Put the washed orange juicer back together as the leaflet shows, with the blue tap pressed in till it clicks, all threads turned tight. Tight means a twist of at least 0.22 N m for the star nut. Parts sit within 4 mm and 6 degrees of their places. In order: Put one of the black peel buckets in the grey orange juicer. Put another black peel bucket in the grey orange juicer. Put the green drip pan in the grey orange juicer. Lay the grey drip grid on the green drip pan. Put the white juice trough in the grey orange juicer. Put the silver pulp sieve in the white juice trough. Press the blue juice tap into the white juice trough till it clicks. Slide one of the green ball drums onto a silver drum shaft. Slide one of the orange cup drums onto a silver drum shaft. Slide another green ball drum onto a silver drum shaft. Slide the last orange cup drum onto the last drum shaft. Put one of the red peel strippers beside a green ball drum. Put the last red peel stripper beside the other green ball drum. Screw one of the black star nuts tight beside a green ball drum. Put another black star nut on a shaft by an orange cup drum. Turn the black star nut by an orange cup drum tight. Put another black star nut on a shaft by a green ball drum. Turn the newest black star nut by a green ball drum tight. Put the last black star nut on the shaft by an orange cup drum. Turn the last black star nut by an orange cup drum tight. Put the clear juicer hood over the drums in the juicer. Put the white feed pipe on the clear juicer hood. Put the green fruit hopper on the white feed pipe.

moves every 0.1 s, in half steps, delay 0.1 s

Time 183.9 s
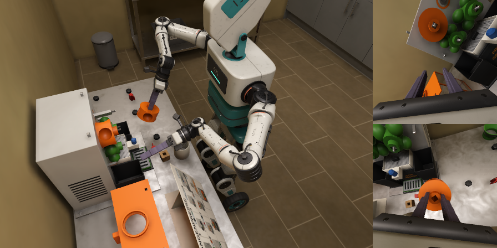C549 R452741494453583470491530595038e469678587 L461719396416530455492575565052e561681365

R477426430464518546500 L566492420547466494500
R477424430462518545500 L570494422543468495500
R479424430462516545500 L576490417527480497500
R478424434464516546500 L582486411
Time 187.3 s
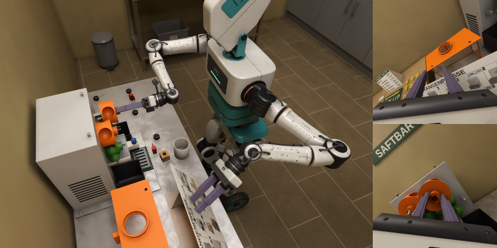C549 R421707453407499464474570566038e461687546 L510712346430550449476550583052e633687383

R474498490
R481498493
R491498496
hold
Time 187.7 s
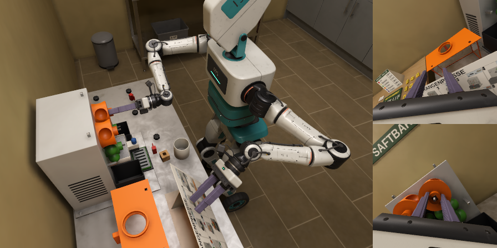C549 R416707452407500464474570566038e461687546 L510712346430550449476550583052e632687383

hold
R498500499
hold
hold
hold
R500500500
hold
hold
hold
R500498500
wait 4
R500500500500500500514
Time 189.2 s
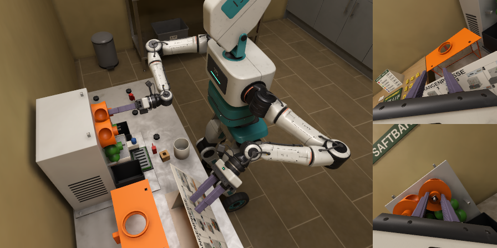C549 R416707452407500464474570566038e461687546 L510712346430550449476550583052e632687383

hold
hold
hold
R513502505
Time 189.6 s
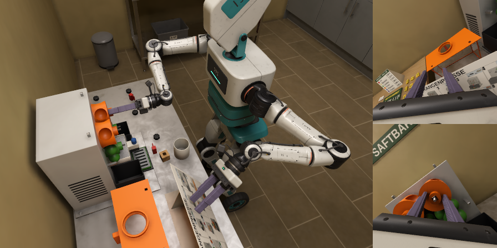C549 R416707452407500464474570566052e461687546 L510712346430550449476550583052e632687383

R537500514
R551506534502502494496
R549522559505504481500
R533538583507504469500e499492566
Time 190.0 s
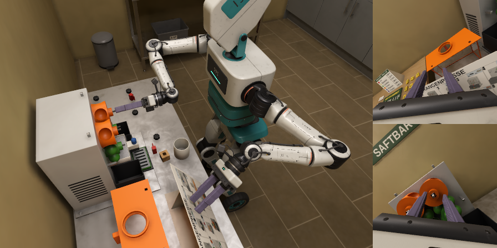C549 R425709459407506465479571568052e461687551 L510712346430550449476550583052e632687383

R514552606508506460500e504490593
R498560619509506459500e514492616
R491564622510506457500e526486625
R486564623510508455500
